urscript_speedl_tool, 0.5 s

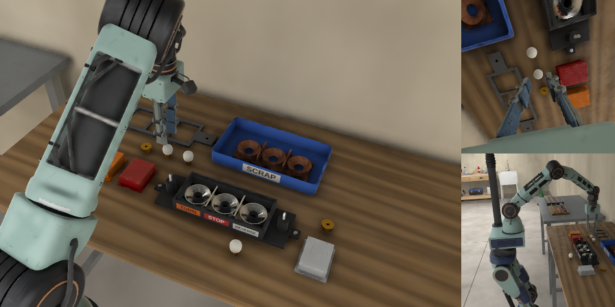R -131 709 835, -1 100 -1, -40 -1 -92, 37. Base. Camera 1660, 3 68 73, 100 -4 0

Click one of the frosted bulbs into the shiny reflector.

speedl(in_tool([-0.002, 0.000, 0.015, 0.01, -0.01, -0.02]), a=5)
rq_move(187)
set_base([0.000, 0.000, 0.000])
